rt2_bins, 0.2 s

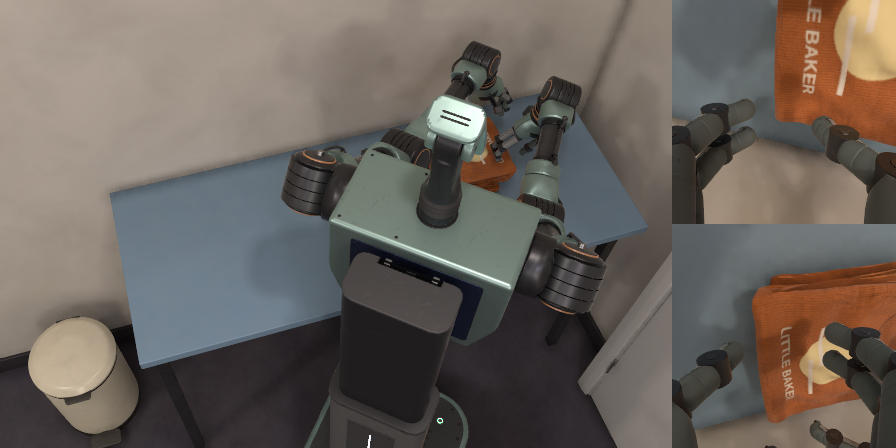R 612 -49 134, -4 28 -96, -64 73 24, 59, tips 0 -39 145, 12 38 147, -12 37 147. L 702 41 146, 26 -17 -95, -62 73 -29, 42, tips 0 30 146, 12 -29 147, -12 -29 147. Base. Camera -659 -130 1616, 50 22 -84, 41 -91 1

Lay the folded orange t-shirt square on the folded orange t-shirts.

0 129 131 132 133 127 126 120 128 126 128 128 130 128 128 130 128 123 134 134 130 129 130 170 128 128 128 128 128 128 128 128 128 128 128 128
